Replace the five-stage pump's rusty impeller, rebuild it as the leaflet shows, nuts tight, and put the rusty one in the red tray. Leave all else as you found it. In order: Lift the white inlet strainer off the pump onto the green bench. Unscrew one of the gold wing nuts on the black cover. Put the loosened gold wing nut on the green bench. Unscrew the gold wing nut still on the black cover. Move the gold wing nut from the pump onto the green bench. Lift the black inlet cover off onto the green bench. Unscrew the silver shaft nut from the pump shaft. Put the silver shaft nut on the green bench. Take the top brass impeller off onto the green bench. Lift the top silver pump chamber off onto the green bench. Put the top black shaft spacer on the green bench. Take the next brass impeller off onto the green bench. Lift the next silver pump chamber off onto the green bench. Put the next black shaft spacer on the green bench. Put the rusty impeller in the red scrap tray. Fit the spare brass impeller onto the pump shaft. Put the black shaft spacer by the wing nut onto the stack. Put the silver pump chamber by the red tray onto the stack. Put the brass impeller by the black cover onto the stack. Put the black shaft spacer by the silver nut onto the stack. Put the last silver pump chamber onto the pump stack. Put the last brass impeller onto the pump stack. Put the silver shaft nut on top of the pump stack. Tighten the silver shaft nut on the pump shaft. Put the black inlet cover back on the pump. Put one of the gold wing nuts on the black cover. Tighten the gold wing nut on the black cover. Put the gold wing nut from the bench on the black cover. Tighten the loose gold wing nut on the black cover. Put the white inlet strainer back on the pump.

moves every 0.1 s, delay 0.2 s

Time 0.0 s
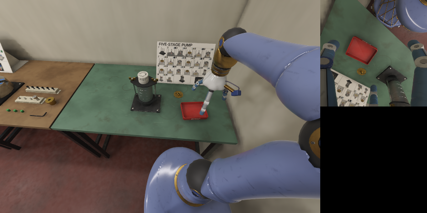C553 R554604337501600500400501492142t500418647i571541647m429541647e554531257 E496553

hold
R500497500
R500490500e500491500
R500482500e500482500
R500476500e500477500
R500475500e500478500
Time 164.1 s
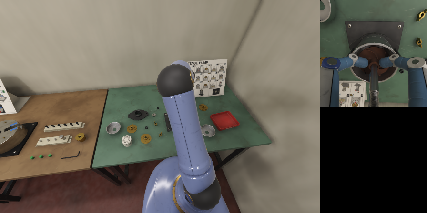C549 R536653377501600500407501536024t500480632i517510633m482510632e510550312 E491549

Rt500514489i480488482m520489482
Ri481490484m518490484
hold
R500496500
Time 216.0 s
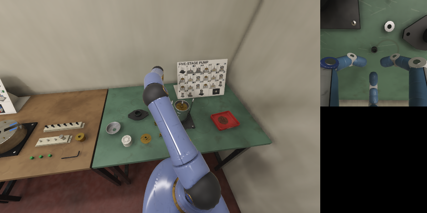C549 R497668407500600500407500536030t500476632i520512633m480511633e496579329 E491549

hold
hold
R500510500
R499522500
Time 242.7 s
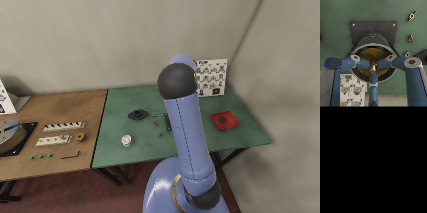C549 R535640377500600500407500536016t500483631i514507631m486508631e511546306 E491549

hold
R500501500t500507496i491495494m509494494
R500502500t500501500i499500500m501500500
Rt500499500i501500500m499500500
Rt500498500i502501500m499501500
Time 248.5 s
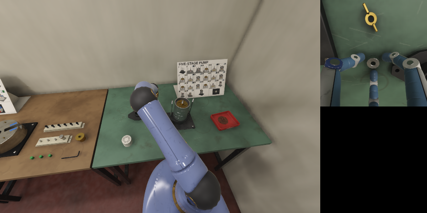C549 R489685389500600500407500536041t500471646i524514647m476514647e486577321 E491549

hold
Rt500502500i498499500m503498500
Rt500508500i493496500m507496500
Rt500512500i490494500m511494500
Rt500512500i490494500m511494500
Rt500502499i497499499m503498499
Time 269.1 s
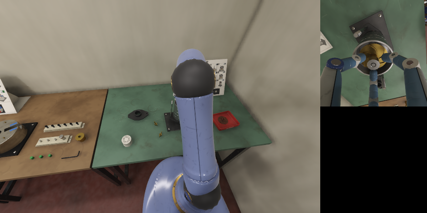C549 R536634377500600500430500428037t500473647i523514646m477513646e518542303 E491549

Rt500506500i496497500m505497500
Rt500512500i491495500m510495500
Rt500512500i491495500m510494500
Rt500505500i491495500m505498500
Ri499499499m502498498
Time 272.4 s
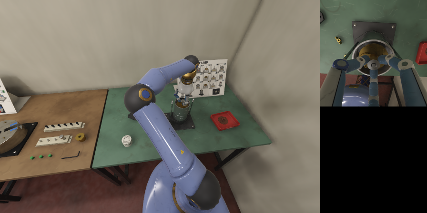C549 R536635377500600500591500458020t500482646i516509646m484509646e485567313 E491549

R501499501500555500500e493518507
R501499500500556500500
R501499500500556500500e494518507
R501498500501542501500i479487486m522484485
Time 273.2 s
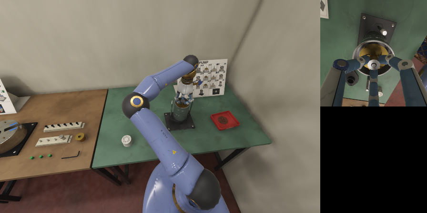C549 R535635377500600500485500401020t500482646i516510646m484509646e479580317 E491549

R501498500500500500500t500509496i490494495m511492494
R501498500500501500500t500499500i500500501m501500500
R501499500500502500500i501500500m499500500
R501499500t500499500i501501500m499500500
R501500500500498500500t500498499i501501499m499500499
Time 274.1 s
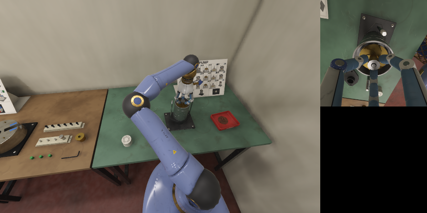C549 R536635377500600500487500401027t500479646i518511646m481511647e480579317 E491549

R500499499500445500500m499500500e506483493
R500499500500444500500t500499500
R500500500500445499500
R500500500500445499500e508483493
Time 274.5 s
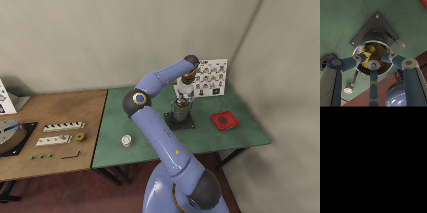C549 R536635377500600500550500413037t500474646i523513647m477514647e481574315 E491549

R500499499500445499500
R500499500500445500500
R500500500500445500500e512483494
R500500500500445499500
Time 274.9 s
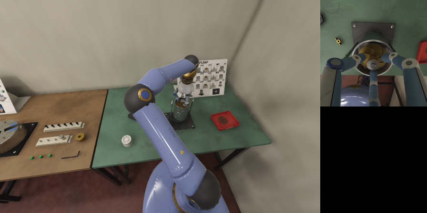C549 R536635377500600500597500475037t500473646i523514647m477513646e485567312 E491549

R500500500500444499500
R500499500500445500500e515483494
R501499500499445500500
R500500500500445499500
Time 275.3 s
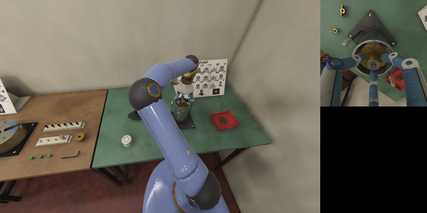C549 R536635377500600500585500553037t500473646i523514647m477513646e491559309 E491549

R500500500500445499500e516486494
R500499499500445500500
R499500500500445500500
R500500500500445500500e516490496
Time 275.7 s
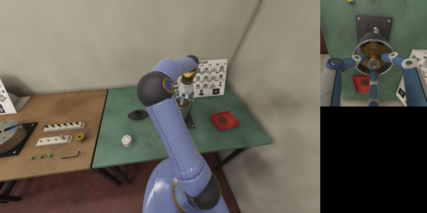C549 R536635377500600500522500598037t500473646i523514647m477513646e498553307 E491549

R500499500500445499500
R499499500500444499500
R500500500500445500500e516492497
R501500500500445500500
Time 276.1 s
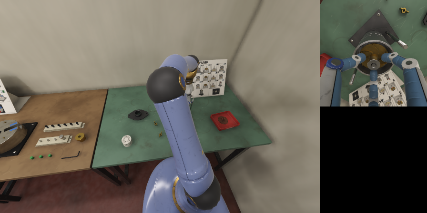C549 R536635377500600500445500583037t500473646i523514647m477513646e505548305 E491549

R500500500500445500500
R499499499500445500500e513494497
R500500499500445499500
R500500500500445499500
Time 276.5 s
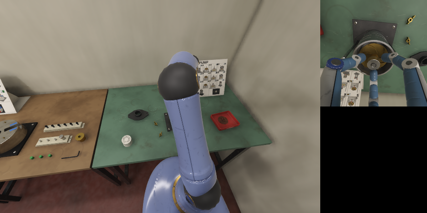C549 R536635377500600500402500518037t500473646i523514647m477513646e512545304 E491549

R500500500500445500500
R500499500500459500500
R500500500500480500500
hold
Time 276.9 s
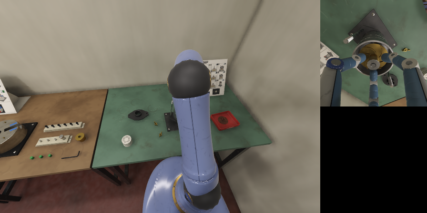C549 R536635377500600500424500436037t500473646i523514647m477513646e518542303 E491549

hold
Ri500499500
Rt500506500i495497500m505497500
Rt500511500i490494500m510494500
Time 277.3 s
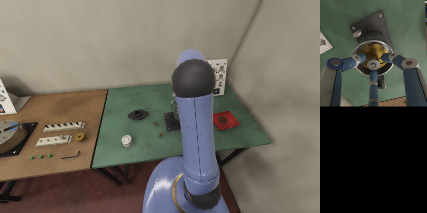C549 R536635377500600500430500429037t500473646i523514647m477513646e519542303 E491549

Rt500512500i489494500m510494500
Rt500502499i496498498m503498499
Rt500508495i489493493m510494494
Rt500515491i480488486m519489487
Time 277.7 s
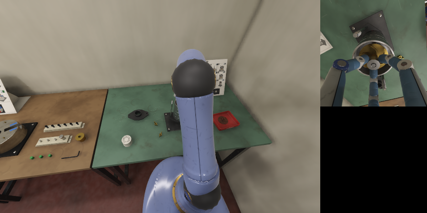C549 R536635377500600500430500429023t500481648i517510648m483510648e519542303 E491549

Rt500518490i478487485m521488486
Rt500517491
R500498500500514500500e494501500
R500498500500536500500t500514493i482489489m517491490
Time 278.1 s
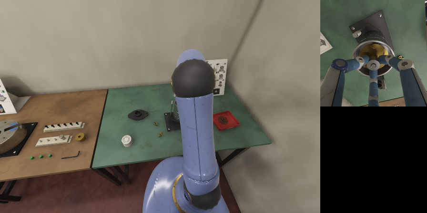C549 R536635377500600500430500429020t500481646i516510646m485509645e519542303 E491549

R500498500500550500500t500511495i486491492m513492493
R500498499500555500500t500513494i483489490m515491491e487504501
R500498499500556500500t500515492i481488488m517489489
R500498499500556500500t500517491i479487486m519488487
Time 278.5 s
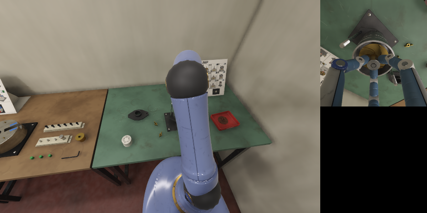C549 R536635377500600500404500474021t500481646i516509646m485509646e516543304 E491549

R501498499500556500500e484507503
R501498499500556500500
R500498499500556500500
R500498499500555501500e483509503
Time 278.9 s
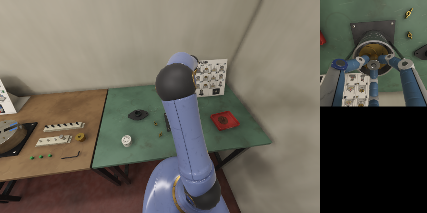C549 R536635377500600500415500552021t500481645i516509646m485509645e510546304 E491549

R500498499500555501500
R500498500500556500500
R500498500500556500500e482512504
R500498500500556500500
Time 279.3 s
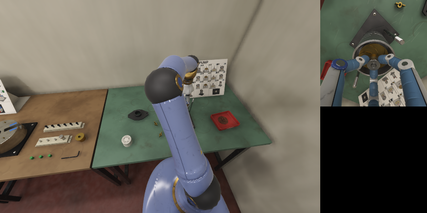C549 R536635377500600500478500598020t500481645i516509646m485509645e503550306 E491549

R500497500500555500500e482514505
R500497500501555500500
R500497500501556500500e483516505
R500497500500556500500
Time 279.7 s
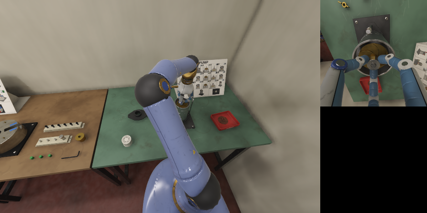C549 R536636377500600500563500577021t500481646i516509646m485509645e493557309 E491549

R500497500500556500500
R500497500501556500500e486518507
R500497501501555500500
R500497501500555501500
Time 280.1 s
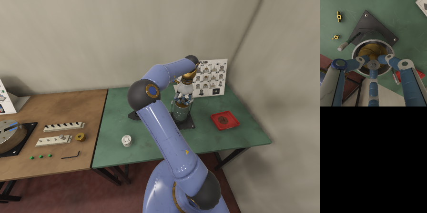C549 R536635377500600500599500517021t500481645i516509646m485509645e489562311 E491549

R501497501500556501500e490518508
R501497501501556500500
R500497501501556500500e491519507
R501497501500556500500
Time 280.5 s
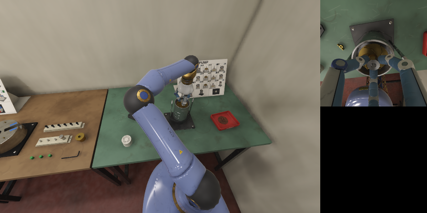C549 R536636377500600500581500441021t500481645i516510646m484509645e484570314 E491549

R501497501500556501500t500516492i480485487m519487487
R501497500500555500500e495516507
R501496500501542500500
R501497501500520500500
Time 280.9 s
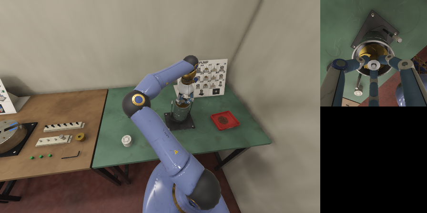C549 R535636377500600500513500401021t500482645i516510646m485510645e480577316 E491549

hold
R502497501500500500500
R500500500500500500500
hold
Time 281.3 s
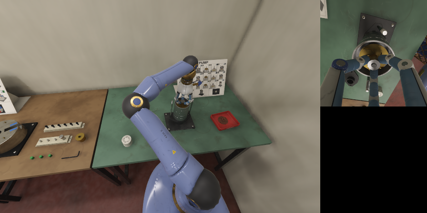C549 R535636377500600500485500401021t500482645i516509646m485510645e479581318 E491549

hold
hold
hold
R500500500500500500500i479486486m518486488
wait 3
R501498500500500500500t500511495i485490492m512491493
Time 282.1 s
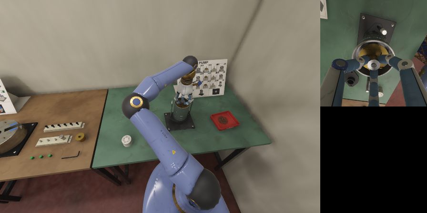C549 R535636377500600500484500401020t500482645i517509646m485509645e479581318 E491549

R502496501500501500500t500503499i496498499m503498499
R502496501t500499500i501500500m499500500
Rt500499500i501500500m499500500
R501498500500496500500t500498500i501500499m499500499
R501499499500490500500t500497500i502501499m499500499
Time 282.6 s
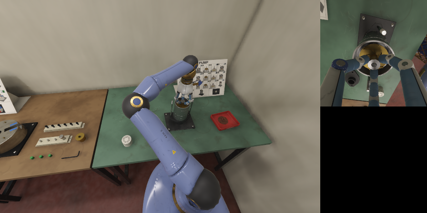C549 R535635377500600500483500401023t500481646i518511647m483511646e479581318 E491549

R501500499500473500500t500495500i505503499m497502499
R500500499500456500500t500495500m496502500e504488496
R500500500500447500500i503502501m496503501
R500500500500445499500t500498501m497501501
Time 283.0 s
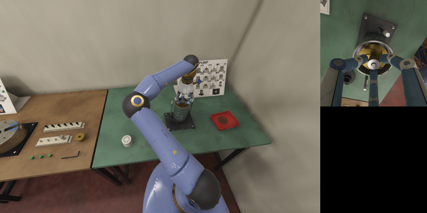C549 R536635377500600500510500401031t500476646i521512646m480512645e480577316 E491549

R500500500500444499500e507483493
R500499500500444499500
R500500500500445499500
R500500500500445500500e510482493
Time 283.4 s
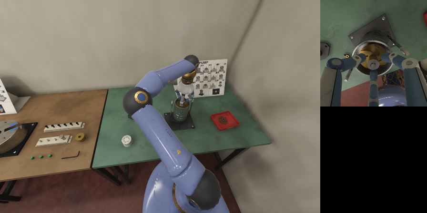C549 R536635377500600500572500430037t500474647i523514647m477513646e483572314 E491549

R500499499499445500500
R500499500499445499500
R500500500500445499500e513483493
R500500500500445500500
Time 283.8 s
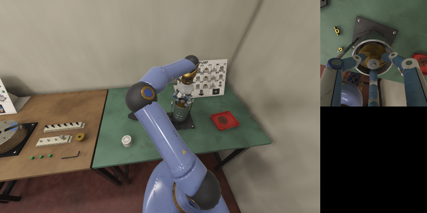C549 R536635377500600500600500503037t500474647i523513647m477513646e487564312 E491549

R500500500500445500500e515484494
R500499500500444500500
R500499500500444500500e516486494
R500499500500445500500
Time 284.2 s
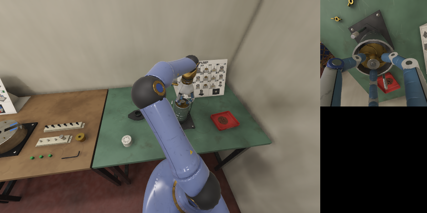C549 R536635377500600500567500574037t500474647i523513647m477513646e493557309 E491549

R499500500500445500500
R500500500500445499500e517488495
R500500500500445499500
R499500500500445500500e515491496
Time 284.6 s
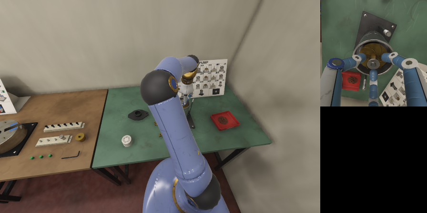C549 R536635377500600500493500600037t500474647i523513647m477513646e501551306 E491549

R500499500500445500500
R500499499500445500500
R500499500500445499500
R500500500500445499500e512495498
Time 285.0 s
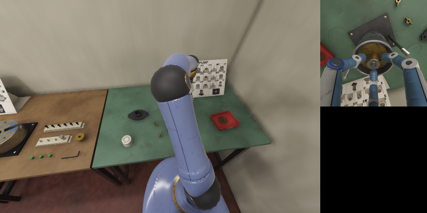C549 R536635377500600500424500565037t500474647i523513647m477513646e507547305 E491549

R500500500500445500500
R499500500500445500500
R501500499500445500500
R500500499500448500500e509497499
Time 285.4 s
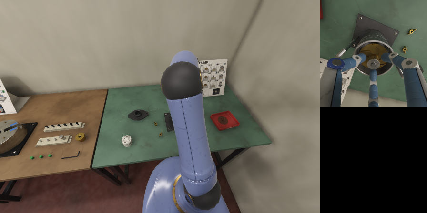C549 R536635377500600500400500491037t500474647i523513647m477513646e514544304 E491549

R500499500500467500500
R499500500500487500500
R500500500
hold
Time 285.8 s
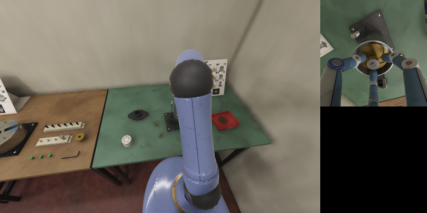C549 R536635377500600500428500430037t500474647i523513647m477513646e518543303 E491549

hold
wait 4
Rt500506500i495497500m504498500
Rt500512500i490494500m509495500
Rt500512500i489494500m510494500
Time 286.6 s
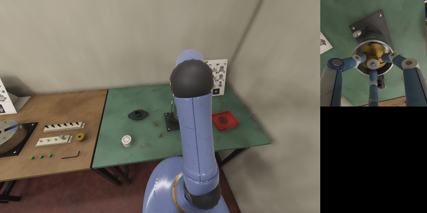C549 R536635377500600500430500429037t500474647i523513647m477513646e518543303 E491549

R500500500t500501499i495497499m509495500
R500501500t500506497i494496497m504498498
Rt500514493i485491491m513493492
Rt500518492i481489488m517491489
